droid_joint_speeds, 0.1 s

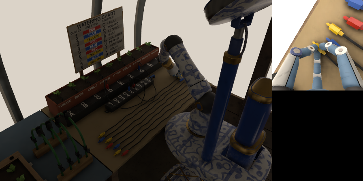R joints 13 50 -21 94 -41 36 -86, 470 -385 20, -15 -62 -77, -13 78 -61, 6, tips 0 -8 146, 13 6 146, -11 5 145. Torso joints 489. Base. Camera -322 887 1037, 55 -57 -62, -73 -69 -1

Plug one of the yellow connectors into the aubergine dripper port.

[0.00, -0.01, 0.00, 0.00, 0.00, 0.01, -0.01, 1.00, 0.000, 0.000, 0.000, 0.000, 0.000, 0.000, -0.007, 0.011, 0.003, 0.000, 0.000, 0.000, 0.00]
